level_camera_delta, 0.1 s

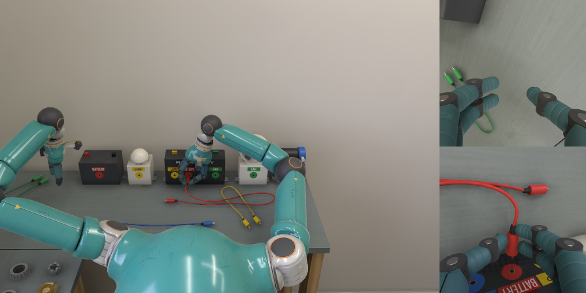R -102 850 1220, -35 94 -2, -93 -35 -6, 8, tips 0 -13 145, 12 11 146, -12 12 147. L -521 772 1128, -16 97 18, 41 23 -88, 32, tips 0 25 146, 12 -24 147, -12 -24 147. Base. Camera 905, 1 50 86, 100 -1 0

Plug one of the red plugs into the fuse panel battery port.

R500500501501499500492t500512495i500491496m500489495 L500500500500500500501t500500500i500500499m500500499 B500500500
